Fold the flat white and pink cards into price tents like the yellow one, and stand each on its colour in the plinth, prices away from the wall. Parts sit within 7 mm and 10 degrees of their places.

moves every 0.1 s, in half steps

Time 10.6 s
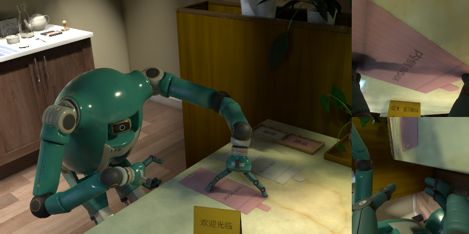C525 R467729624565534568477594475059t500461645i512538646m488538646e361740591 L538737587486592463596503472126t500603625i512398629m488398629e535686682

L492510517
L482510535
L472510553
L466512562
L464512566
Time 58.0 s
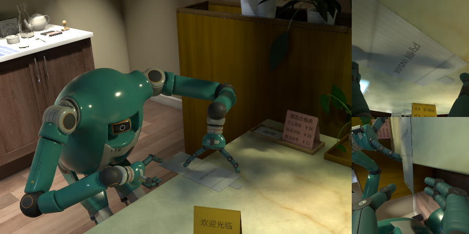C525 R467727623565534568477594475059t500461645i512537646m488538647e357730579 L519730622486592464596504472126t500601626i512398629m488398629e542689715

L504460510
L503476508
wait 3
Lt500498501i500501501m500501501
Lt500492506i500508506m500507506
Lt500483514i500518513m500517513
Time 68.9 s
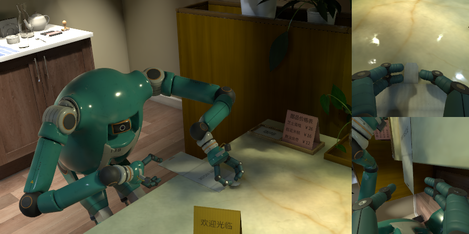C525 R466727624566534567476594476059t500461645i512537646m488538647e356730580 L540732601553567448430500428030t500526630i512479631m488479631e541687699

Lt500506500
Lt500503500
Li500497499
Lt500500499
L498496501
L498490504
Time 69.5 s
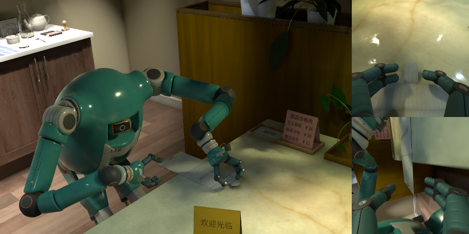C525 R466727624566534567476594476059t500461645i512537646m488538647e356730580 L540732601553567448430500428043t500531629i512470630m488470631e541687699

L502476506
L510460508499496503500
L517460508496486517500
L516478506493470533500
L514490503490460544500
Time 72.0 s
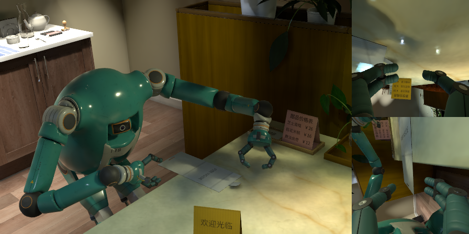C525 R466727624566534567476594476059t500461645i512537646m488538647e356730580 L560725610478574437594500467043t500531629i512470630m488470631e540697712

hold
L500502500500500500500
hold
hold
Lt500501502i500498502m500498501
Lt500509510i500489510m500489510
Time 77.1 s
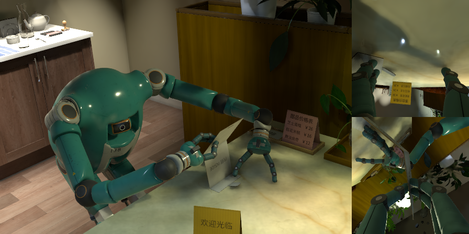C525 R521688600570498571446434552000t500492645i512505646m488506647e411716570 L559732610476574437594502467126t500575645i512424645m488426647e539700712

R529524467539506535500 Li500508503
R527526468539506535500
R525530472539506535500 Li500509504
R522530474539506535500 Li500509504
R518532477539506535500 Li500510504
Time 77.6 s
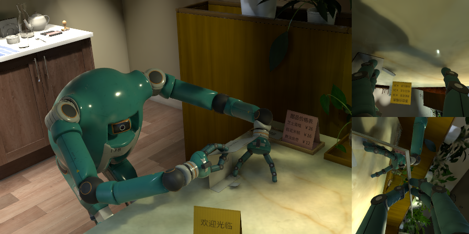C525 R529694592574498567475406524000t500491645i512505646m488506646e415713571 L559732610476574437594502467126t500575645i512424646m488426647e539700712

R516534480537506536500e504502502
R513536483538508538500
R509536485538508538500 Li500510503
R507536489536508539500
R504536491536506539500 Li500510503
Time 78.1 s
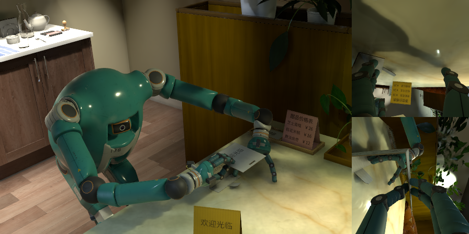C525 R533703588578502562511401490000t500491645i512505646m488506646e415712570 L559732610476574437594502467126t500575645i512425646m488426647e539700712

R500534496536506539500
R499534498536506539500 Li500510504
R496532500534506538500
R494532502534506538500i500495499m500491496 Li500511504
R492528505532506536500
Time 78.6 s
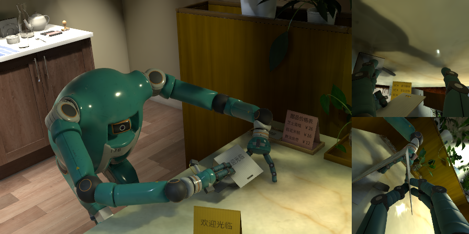C525 R533711588579510561543420457000t500491645i512505646m488506646e413710568 L559732610476574437594502467126t500575645i512425647m488426647e539700712

R492524505529504534500
R492518505522502527500
R493514504515500519500
R495510503509500514500
hold
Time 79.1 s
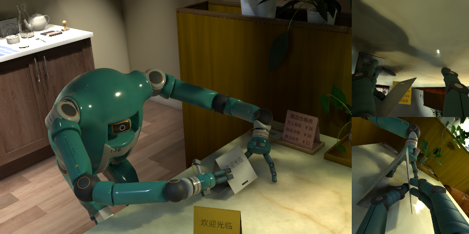C525 R531715590577517562558442443000t500491645i512505646m488506646e412707565 L559732610476574437594502467126t500575645i512426647m488426647e539700712

Li500511503
hold
hold
R496506500506500506500
R494508502512500511500e498504501
R497510502510500512500 Li500512504
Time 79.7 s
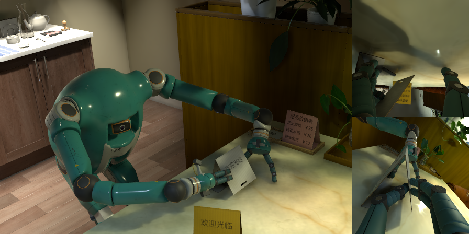C525 R530716590576517562561448440000t500491645i512505646m488506646e412707565 L559732610476574437594502467126t500575645i512426646m488426647e539700712

R497510502510500512500
R495510503510500512500
R495508503509500511500
R497506502507500507500
R496504500503500505500
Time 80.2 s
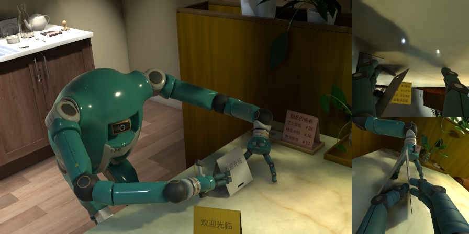C525 R530718591574519564565460436000t500491645i512505646m488506646e412707565 L559732610476574437594502467126t500575645i512426646m488426647e539700712

R496504500502500503500e497488492
Re499484491 Li500512505
hold
hold
R499504498502500503500
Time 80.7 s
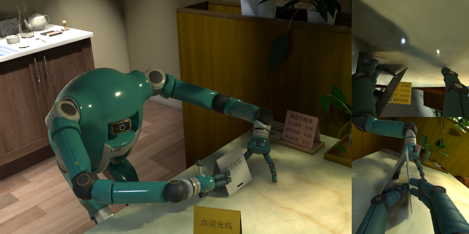C525 R529718591574519564566462435000t500491645i512505646m488506646e412704564 L559732610476574437594502467126t500575645i512426647m488426647e539700712

R499504498503500505500
R497506499504500507500e500488493
R497506502507500507500e499484491
R497504502506500506500 Li500512503
R497504502503498505500
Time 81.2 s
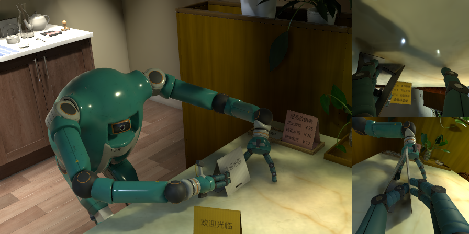C525 R529719592573520565568470433000t500491645i512505646m488506646e412702563 L559732610476574437594503467126t500575645i512426647m488426647e539700712

R495504503504498507500e497486492
R493504504504500507500e495482489
R493502504504500507500e495486492
R495502503505500504500e496488493 Li500512504
R495502503504500502500e498488494
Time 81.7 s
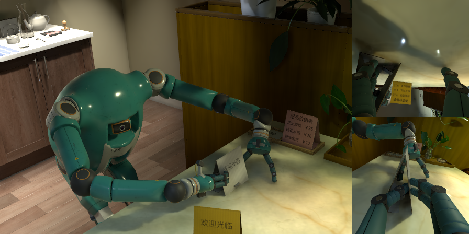C525 R528719593572521566569476432000t500491645i512505646m488506646e411699561 L559732610476574437594503467126t500575645i512426646m488426647e539700712

hold
hold
Li500513504
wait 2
Rt500497500i500504500m500504500
Rt500495500
Rt500495500
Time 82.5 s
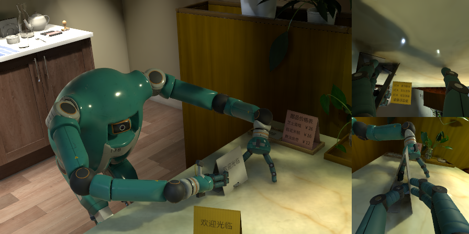C525 R527719593572521567570477432001t500489645i512507646m488508646e411698561 L559732610476574437594503467126t500575645i512426646m488426647e539700712

R498502501499498503500i500505501m500504500
Rt500500499i500506501m500504500
R501500502500500500500t500504499m500503500 Li500513505
Rt500505500
Rt500503501i500501500
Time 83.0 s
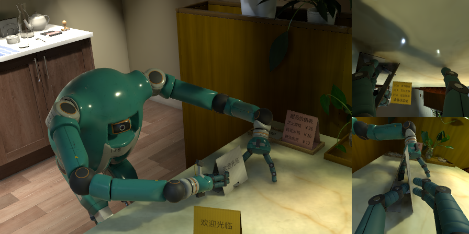C525 R527719593571521567570478432006t500490644i512514647m488512646e411697561 L559732610476574437594503467126t500575645i512426647m488426647e539700712

hold
R502502499t500499501
Rt500498500
Rt500497500
Rt500499500
Rt500499500m500501500 Li500513503
R503502501
hold
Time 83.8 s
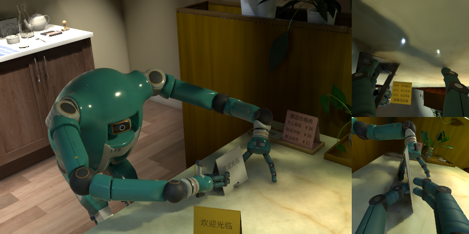C525 R527719593571521567570478432008t500488645i512514647m488513646e411697561 L559732610476574437594503467126t500575645i512426646m488426647e539700712

R502502499 Li500512504
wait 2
R496502493m500501500 L505504504t500491500i500513501m500509500
R489502486e490490492 L509498506t500487500m500512500
R483500480e485484488 L516498514t500488500i500511500m500511500
R479498478e483482487 L524498523t500491500i500511500m500510500
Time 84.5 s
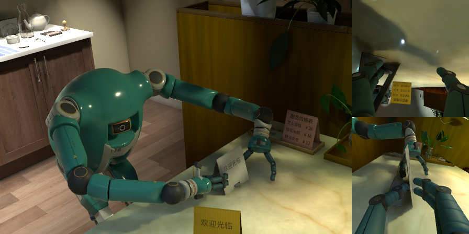C525 R525719591571521567570478432008t500488645i512514647m488514647e409696559 L560731612477574437594501467109t500563646i512437647m488437647e539700713

R478498476i500501499e483480487 L530496533t500494500i500511500m500511500
R478498476e485480488 L531490537t500494500i500511500m500511500
R476496473e481480488 L515478531504506495500t500494500i500511500m500511500
R472492468e476484489 L501466523510512494500t500494500i500511500m500511500
R469488465e475486490 L485456514514516491500t500493500i500511500m500511500
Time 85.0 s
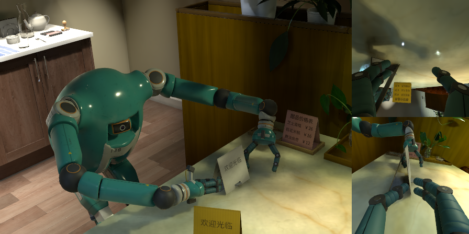C525 R518718583571521567570478432009t500488645i512515646m488514647e404690556 L565727620477577440593499463084t500554646i512453647m488453647e541695717

R468486464 L478450509514518491500t500492500i500511500m500511500
R475488468 L474448507514518491500t500491500i500512500m500511500
R484494479 L472448508516518492500t500491500i500512500m500512500
R492496491 L472446508516518492500t500491500i500511500m500511500
R496498498 L471448507514518491500t500491500i500506500m500506500
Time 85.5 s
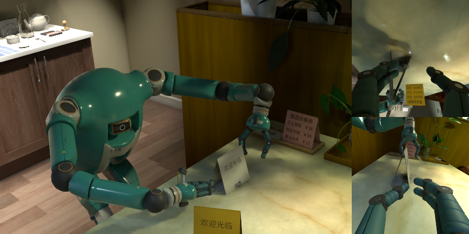C525 R512716576571521567570478432009t500488645i512515646m488514647e399688554 L558713623475586456585498448055t500541646i512469647m488469647e543685713

L471452502514518491500t500488500i500505500m500505500
L470458498514516491500t500488500
L470468486510512494500t500497499i500504499m500505499
L470478479508508497500t500497500i500501500m500501500
L467484471504506500500t500498500
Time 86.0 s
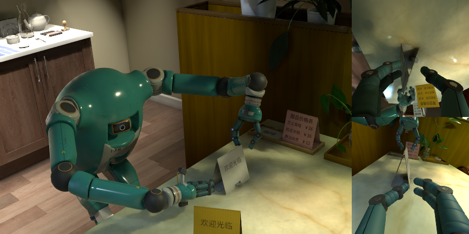C525 R512715576571521567570478432009t500488645i512515646m488514647e399688554 L550702621476592469578499437038t500530645i512475647m488475647e543678704

L467488466503504498500i500499500
L466490465503504498500t500498500m500499500
L468490464503504498500
L468490464503506498500
L469490465503506498500
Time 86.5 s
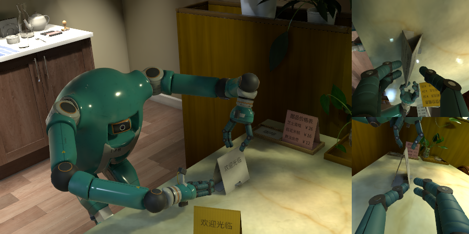C525 R512716576571521567570478432009t500488645i512515646m488514647e399688554 L541699611476593473575500433036t500527646i512474647m488474647e541675694

L476494473503504498500
L482496483
L490496492
hold
hold
hold
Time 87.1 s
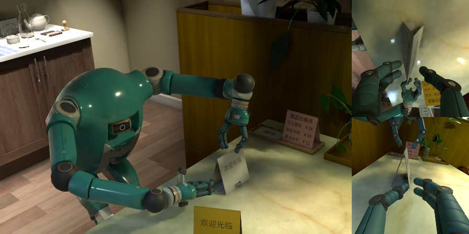C525 R512715576571521567570478432009t500488645i512515646m488514647e399688554 L537698607477594475573500432036t500527646i512474647m488474647e540674689

L508514502500506500500t500494500i500505500m500506500
L515526505500512500500
L509534504500510500500i500505500m500506500
L503536501t500494500i500505500m500506500
L500534500t500495500i500505500m500506500
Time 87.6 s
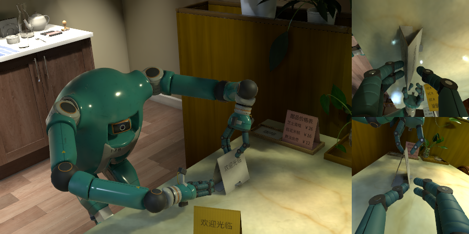C525 R512716576571521567570478432009t500488645i512515646m488514647e399688554 L539705608475594476569500428023t500521646i512480647m488481647e540677690

L500526500t500495500i500505500m500506500
Lt500495500i500505500m500506500
L500504500t500495500i500505500m500506500
Lt500498499i500501499m500502499
Li500501499
L500502500
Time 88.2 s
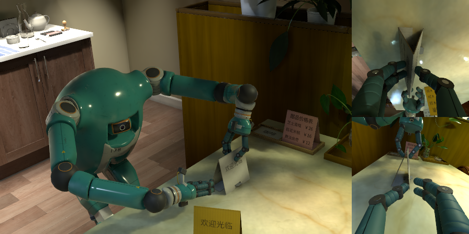C525 R512716576571521567570478432009t500488645i512515646m488514647e399688554 L539708608475594476569500428015t500517646i512483647m488486647e540679690

hold
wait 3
L500498500
L500486500
L500472500
L501460502
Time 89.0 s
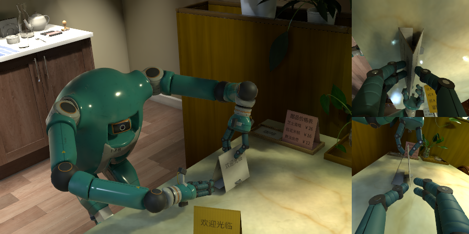C525 R512716576571521567570478432009t500488645i512515646m488514647e399688554 L539704608475594476569500428015t500517646i512483646m488486647e540677690

L502454503500498500500
L505460516500492500500
L511470529500484500500
L519484545500476500500e518486558
L523494559500468500500
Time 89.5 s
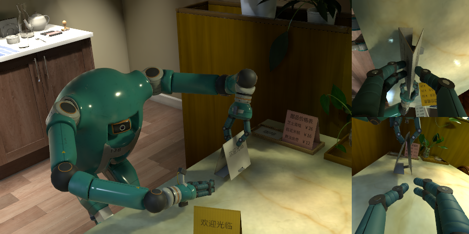C525 R512716576571521567570478432009t500488645i512515646m488514647e399688554 L542696616479594473579500439015t500517646i512483646m488486647e542672696

L525498565501464502500
L525500565501464502500
L526500564501466502500
L526500564500466500500
L526500564500464500500
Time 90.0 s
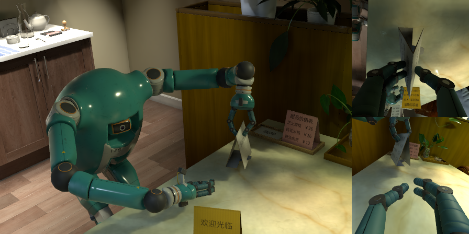C525 R512716576571521567570478432009t500488645i512515646m488514647e399688554 L549696633490594467595500469015t500517646i512483646m488486647e544672718

L525500565501464502500
L526500564501466502500
L526500564502466499500
L526500564502464499500
L525500565501464502500
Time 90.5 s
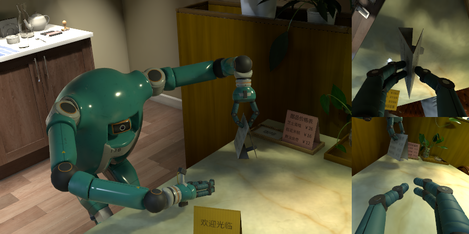C525 R512716576571521567570478432009t500488645i512515646m488514647e399688554 L556696651501594466600500503015t500517646i512483646m488486647e542667738

L525500565501464502500e478476566
L525500562500466500500
L525502562500466500500
L526500564500464500500
L526500564500464500500
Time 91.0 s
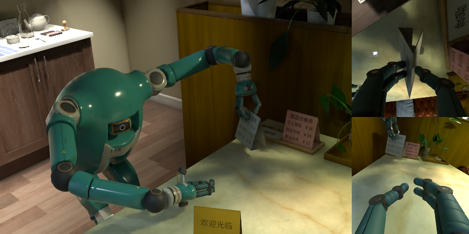C525 R512716576571521567570478432009t500488645i512515646m488514647e399688554 L564696669512594468593500536015t500517646i512483646m488486647e533656755

L527498566500464500500
L526498564500464500500
L526500564500464500500
L526502564500464500500
L529500560500468500500e462458515
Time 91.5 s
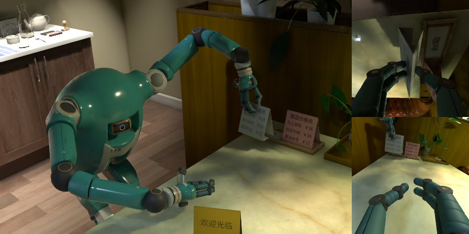C525 R512716576571521567570478432009t500488645i512515646m488514647e399688554 L571696687522594474576500565015t500517646i512483646m488486647e519636764

L535502556502476499500e476478511
L543504553502486499500e485490507
L549506547500494500500
L553508542
L547512534
